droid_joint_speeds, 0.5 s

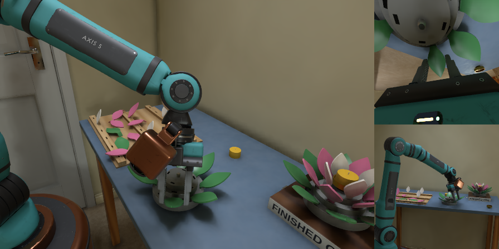R joints 45 3 114 -28 64 99, 412 -489 60, -29 -32 -90, 74 -67 0, 41. Camera 204 -792 406, 56 71 -42, 79 -61 2

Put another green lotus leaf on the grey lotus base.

[-0.01, 0.01, 0.01, -0.01, -0.01, 0.02, 0.48]
